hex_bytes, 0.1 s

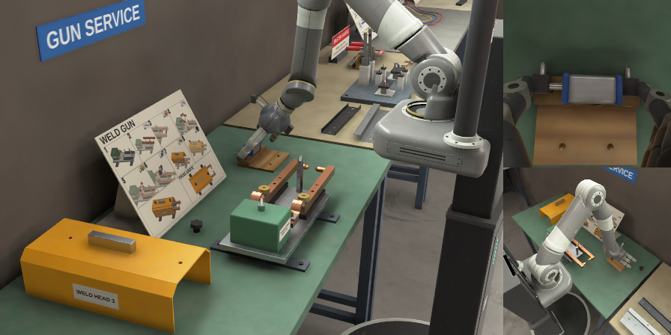R 6 801 1883, -53 81 26, 41 -3 91, 123, tips 0 -76 177, 30 112 167, 0 71 179, -30 111 169. Base. Camera 851, 0 42 91, 100 0 0

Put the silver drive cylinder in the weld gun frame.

8008008008008008004988008008008007E0818800800800800800800800800800
